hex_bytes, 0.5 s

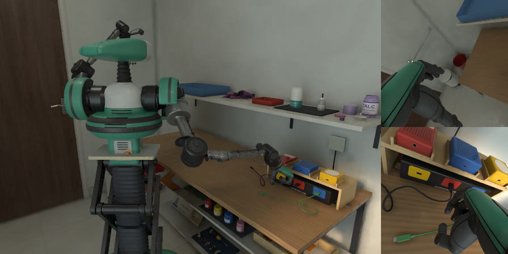R 411 570 1055, -8 99 14, 95 3 30, 10, tips 17 29 106, 18 65 108, 6 43 73, -10 40 65, -21 39 59. L -364 10 1589, 0 100 0, -2 0 -100, 96, tips 15 12 123, 21 -106 124, 4 -106 125, -13 -107 122, -28 -104 102. Base. Camera 636, 0 26 97, 100 1 0

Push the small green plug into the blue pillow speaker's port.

82B7139658687F530CE0F800800800800800800800800800800800800800800800800800800800800800000800800800800800800800800800800800800800800800800800800
